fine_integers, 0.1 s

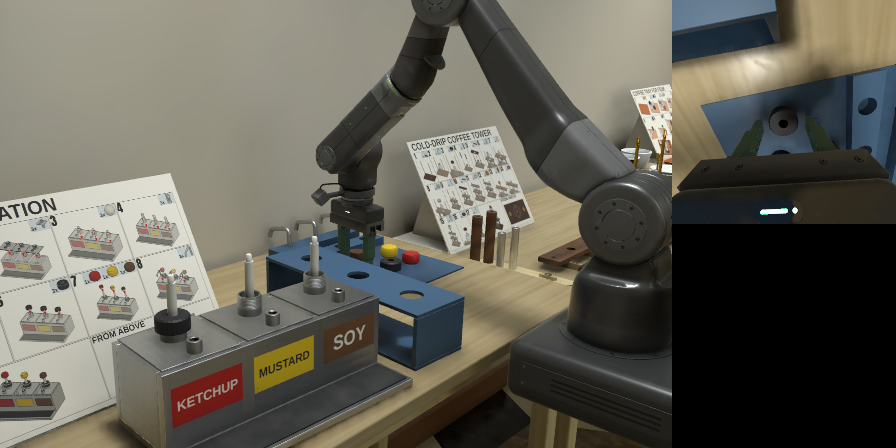R 600 -24 35, 0 0 -100, 99 -13 0, 60. Base. Camera -300 997 503, 66 -70 -28, -73 -69 1
59972,-2387,3480,-23556,-20748,21,5984,0,0,0

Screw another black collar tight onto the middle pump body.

59960,-2393,2302,-23559,-20748,6,5984,0,-2,0
